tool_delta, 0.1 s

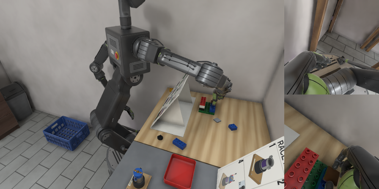R 445 655 922, -7 100 2, 39 1 92, 16, tips 17 25 107, 17 67 108, 6 45 62, -10 42 56, -22 42 51. L -176 908 1104, 2 63 -78, -96 -21 -19, 96, tips 15 12 123, 21 -106 124, 4 -106 125, -12 -107 122, -28 -104 102. Base. Camera 1464, -2 53 85, 100 4 0

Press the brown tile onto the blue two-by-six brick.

R500500503500501500485t500506497i501492496m500500500r500499500l500500500 L500500500500500500500t500500500i500500500m500500500r500500500l500500500 B500500500
